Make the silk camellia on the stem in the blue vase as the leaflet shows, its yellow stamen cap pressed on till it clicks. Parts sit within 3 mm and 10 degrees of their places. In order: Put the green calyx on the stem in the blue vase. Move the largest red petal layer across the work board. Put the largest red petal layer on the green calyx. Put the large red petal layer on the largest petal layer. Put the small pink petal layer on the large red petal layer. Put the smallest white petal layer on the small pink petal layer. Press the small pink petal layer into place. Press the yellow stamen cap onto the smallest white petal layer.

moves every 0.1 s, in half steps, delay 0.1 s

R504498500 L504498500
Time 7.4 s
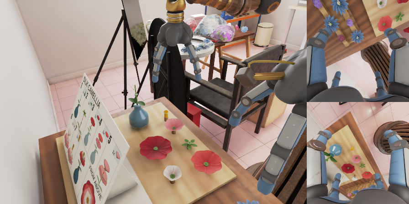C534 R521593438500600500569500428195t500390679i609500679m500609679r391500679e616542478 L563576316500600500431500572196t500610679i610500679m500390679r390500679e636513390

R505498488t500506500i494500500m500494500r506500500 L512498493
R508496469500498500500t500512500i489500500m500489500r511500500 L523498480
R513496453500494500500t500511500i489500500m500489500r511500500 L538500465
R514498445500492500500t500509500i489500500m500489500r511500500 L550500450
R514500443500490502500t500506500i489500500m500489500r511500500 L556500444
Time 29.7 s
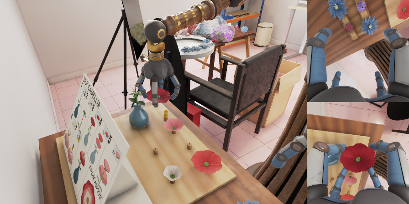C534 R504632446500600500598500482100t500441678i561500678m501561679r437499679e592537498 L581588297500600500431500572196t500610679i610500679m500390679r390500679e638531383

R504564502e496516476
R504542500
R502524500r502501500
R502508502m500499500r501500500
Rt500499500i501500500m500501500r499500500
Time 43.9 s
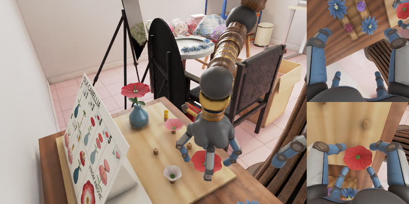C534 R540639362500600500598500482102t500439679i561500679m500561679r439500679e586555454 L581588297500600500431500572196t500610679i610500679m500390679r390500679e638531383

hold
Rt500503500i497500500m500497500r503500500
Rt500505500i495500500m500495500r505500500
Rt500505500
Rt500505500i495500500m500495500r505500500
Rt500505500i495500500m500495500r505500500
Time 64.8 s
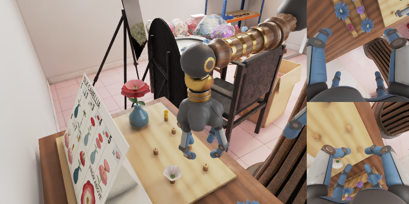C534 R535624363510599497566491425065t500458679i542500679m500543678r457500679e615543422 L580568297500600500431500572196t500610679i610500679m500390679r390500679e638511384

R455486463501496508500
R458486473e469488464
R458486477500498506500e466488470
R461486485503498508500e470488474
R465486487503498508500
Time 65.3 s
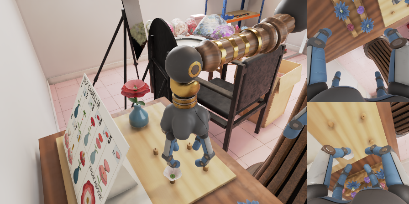C534 R521622354505600498568495427065t500458679i542500679m500543678r457500679e606540410 L580568297500600500431500572196t500610679i610500679m500390679r390500679e638511384

R469488490
R475488492500500504500
R484490495500500504500
R490492497
R496494498500500502500
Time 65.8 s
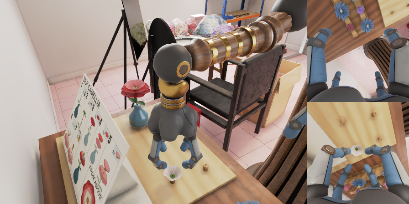C534 R512619351501600500569499427065t500458679i542500679m500543678r457500679e601538405 L580568297500600500431500572196t500610679i610500679m500390679r390500679e638511384

hold
hold
hold
R504514502
R504532502
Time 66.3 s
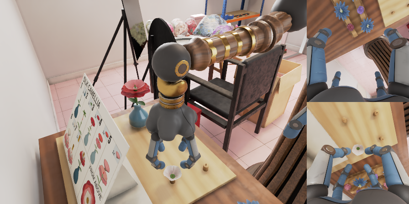C534 R511619351500600500569500427065t500458679i542500679m500543678r457500679e601538405 L581568297500600500431500572196t500610679i610500679m500390679r390500679e638511384

R504548500
R504556498
R504554500
R502546500
R502532500
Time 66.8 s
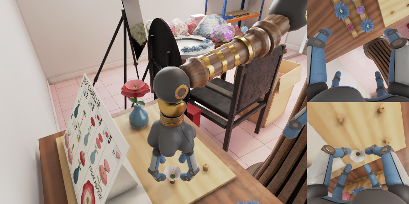C534 R512633351501600500569499427065t500458679i542500679m500543678r457500679e599537403 L580568297500600500431500572196t500610679i610500679m500390679r390500679e638511384

R504520502
R504508500
R504500500
hold
Rt500504500i497500500m500498501r504500500
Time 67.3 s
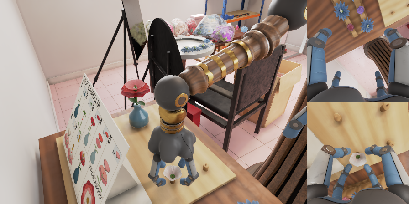C534 R512638351500600500569500427065t500458679i542500679m500543678r457500679e598536403 L581568297500600500431500572196t500610679i610500679m500390679r390500679e638511384

Rt500506500i494500500m500496501r506500500
Rt500506500m500495500
Rt500506500i494500500m500494500r506500500
Rt500506500i494500500m500494500r506500500
Rt500506500i494500500m500494500r506500500
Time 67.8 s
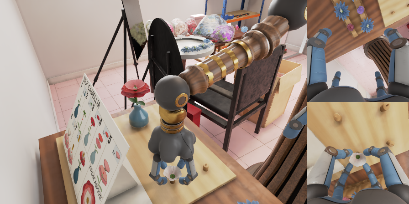C534 R512638351500600500569500427052t500465679i536500679m500537679r463500680e598536403 L580568297500600500431500572196t500610679i610500679m500390679r390500679e638511384

Rt500501499i499500499m500497499r501500499
Rt500503498i495500498m500496498r505500498
hold
Rr505500498
hold
hold
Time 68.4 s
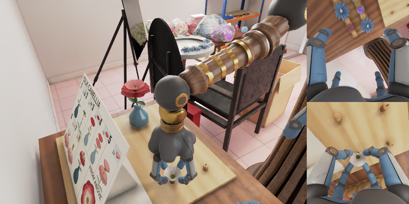C534 R512638351500600500569500427049t500467679i535500679m500535679r465500679e598536403 L580568297500600500431500572196t500610679i610500679m500390679r390500679e638511384

R502486500
R502472502
R499456512
R494442525
R485426537
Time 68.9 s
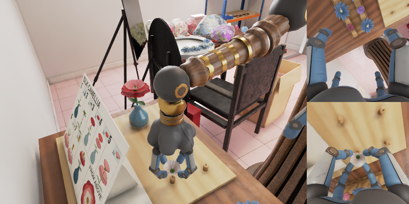C534 R511632352500600500569500427048t500467679i535500679m500535679r465500679e599537405 L580568297500600500431500572196t500610679i610500679m500390679r390500679e638511384

R480418550
R478416558
R477418562
R475422566
R471424568
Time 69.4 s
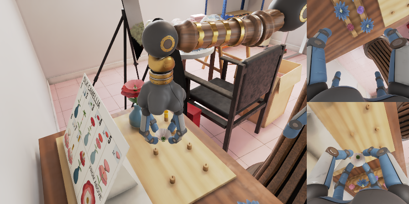C534 R505609367500600499569500427047t500467679i534500679m500535679r466500679e601539410 L581568298500600500431500572196t500610679i610500679m500390679r390500679e638511384

R471428572
R469432574502500500500
R468438579
R466444583
R466452587
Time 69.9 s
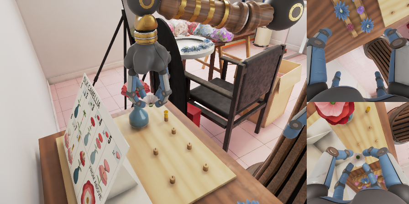C534 R496591388500600499569500428047t500468679i534500679m500534679r466500679e597539413 L581568297500600500431500572196t500610679i610500679m500390679r390500679e638511384

R464460589
R465468591
R465476591
R466486587
R470496578
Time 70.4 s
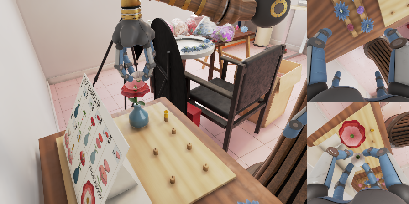C534 R486582413500600499569499428047t500468679i534500679m500534679r466500679e588536415 L580568297500600500431500572196t500610679i610500679m500390679r390500679e638511384

R478502558t500502499i497499498r502499499
R489506535
R497502514
R502498504
hold
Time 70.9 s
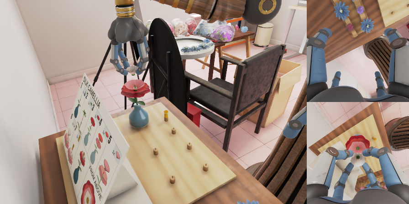C534 R481583424500600500569499428046t500468678i533500678m500534678r466500679e583535417 L580568297500600500431500572196t500610679i610500679m500390679r390500679e638511384

hold
R503518508e498498494
R503538516
R503542512
R502536506
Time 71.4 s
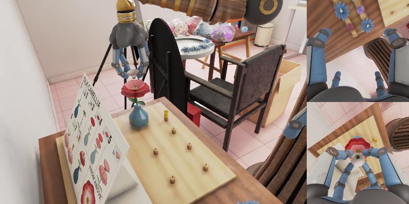C534 R481589427500600500569500427046t500468678i533500678m500534678r466500678e584535417 L581568297500600500431500572196t500610679i610500679m500390679r390500679e638511384

R504524500
R506510498
R504504496
R504502496
R504502496
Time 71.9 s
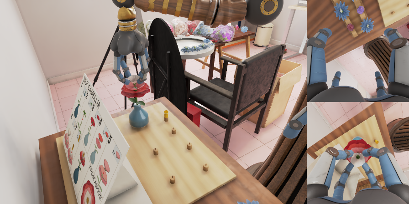C534 R481594426500600500569500427045t500468678i533500678m500533678r466500678e585535418 L581568297500600500431500572196t500610679i610500679m500390679r390500679e638511384

R504504498
R504504500
R502502502
R502500502
Ri498501500
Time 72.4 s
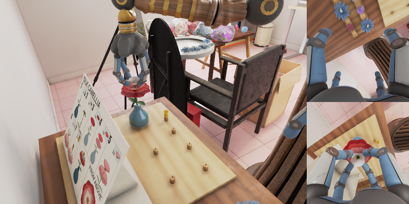C534 R481596426500600500569500427045t500468678i533500678m500533678r467500678e585535418 L581568297500600500431500572196t500610679i610500679m500390679r390500679e638511384

hold
hold
R504506500i497500499
R504512500t500501500i498500499
Ri499500500m500499500r501500500
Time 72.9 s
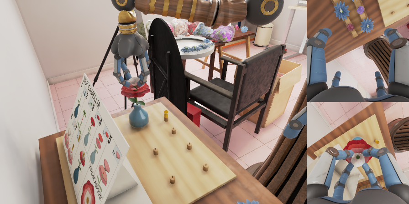C534 R481597426500600500569500427045t500468678i533500679m500533678r467500678e585536418 L581568297500600500431500572196t500610679i610500679m500390679r390500679e638511384

Rt500499500i501500500m500501500r499500500
Rt500498500i502500500m500502500r498500500
Rt500497500i503500500m500503500r498500500
Rt500497500i503500500m500503500r497500500
Rt500493500i506500500m500507500r494500500
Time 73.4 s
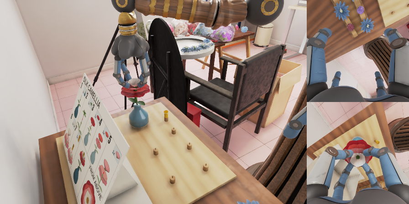C534 R481597426500600500569500427049t500467678i535500679m500535678r465500678e585536418 L581568297500600500431500572196t500610679i610500679m500390679r390500679e638511384

Rt500490500i507500500m500509500r493500500
Rt500489501i508500501m500509501r493500501
Rt500496501i508499501r494500501
R502500500t500501501i503499501m500500501r497500501
Rt500502500i499500500m500498500r501500500
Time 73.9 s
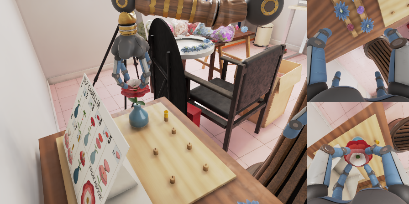C534 R481597426500600500569500427069t500456679i544500679m500545679r457500679e585536418 L580568297500600500431500572196t500610679i610500679m500390679r390500679e638511384

Rr501500500
hold
Rm500499500
hold
R504494500
